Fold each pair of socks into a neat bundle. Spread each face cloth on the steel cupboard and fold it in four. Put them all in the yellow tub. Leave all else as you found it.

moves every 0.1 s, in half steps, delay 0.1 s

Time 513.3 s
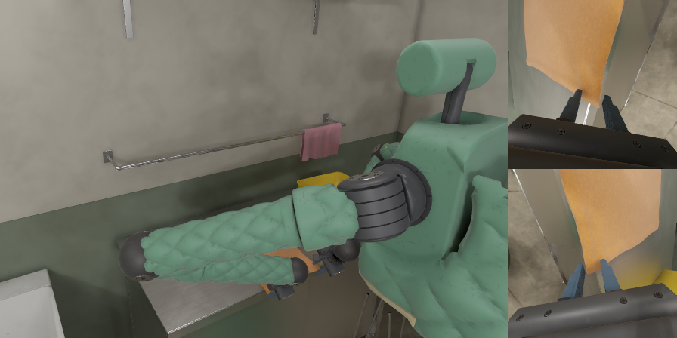C524 R568739553467579552457439566028e648646620 L519739521466579552543562434029e442642433

hold
hold
R503502497500500500488 L503502500500500500490
L503502500500500500490
R501500499 L501500499499500501497
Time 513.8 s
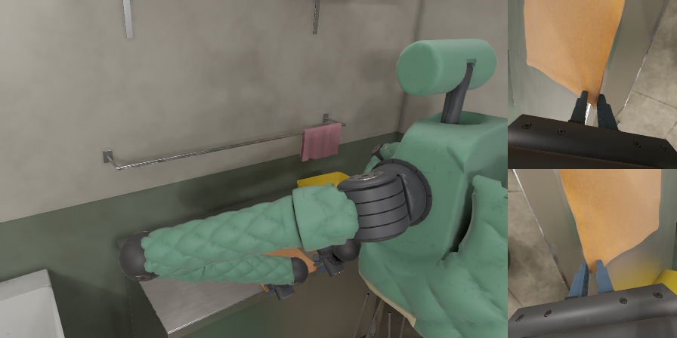C524 R569739553467579552457439566016e648646620 L519739521467579552543562434018e442642433

L503500497
R503500497500500500492 L504502499500500500492
R503500497500500500492 L504502499500500500492
R501500499500500500495 L503500497
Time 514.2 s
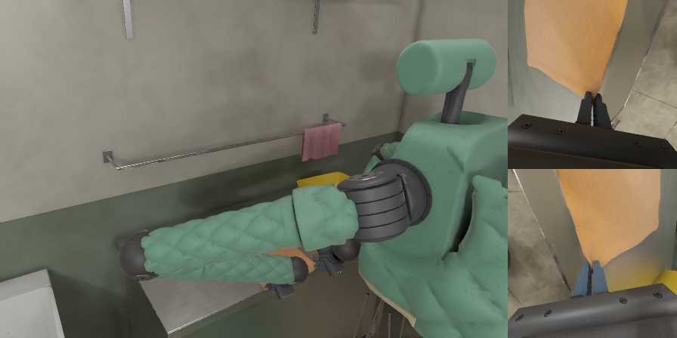C524 R568739553467579552457439566006e648645620 L519739521466579552543562434005e442642433

L501502499
L501504499500500500495
Le499490514
hold
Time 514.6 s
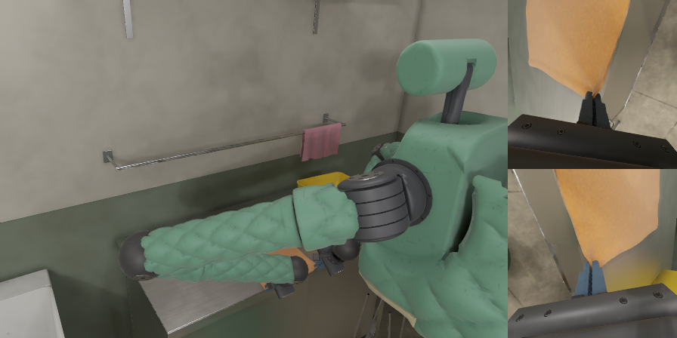C524 R568739553467579552457439566003e648645620 L519738521466579552543562434002e442641433

hold
hold
hold
R500498500 L501500499
R500492503 L500494503497502500500
